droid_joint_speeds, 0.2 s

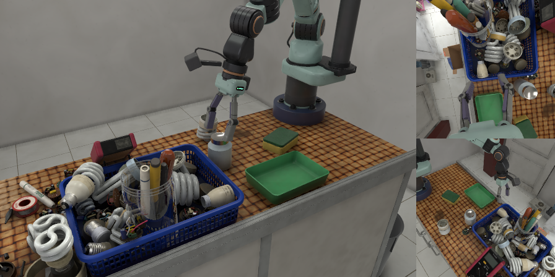R joints -33 45 4 70 18 49 13, 461 267 196, 29 1 -96, 12 -99 2, 50. Camera 751 774 508, -40 -77 -50, -88 47 -2

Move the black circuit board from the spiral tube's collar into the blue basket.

done
